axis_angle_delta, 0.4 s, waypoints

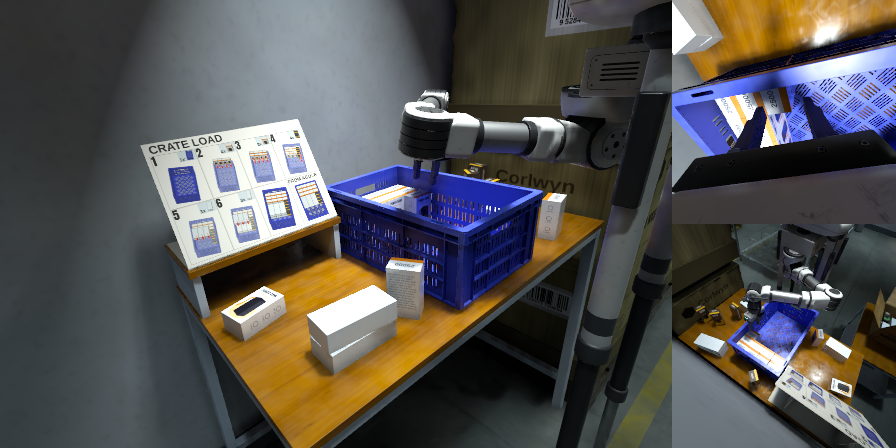R 656 24 1010, 15 0 -99, -99 -2 -15, 52. Base. Camera -55 861 1327, 76 -53 -39, -60 -80 -9

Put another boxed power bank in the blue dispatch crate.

position: -4.8 -0.4 4.7; rotation: 0.19 0.08 -0.98 20.0; gripper: 7.0
base: 0.0 0.0 0.0
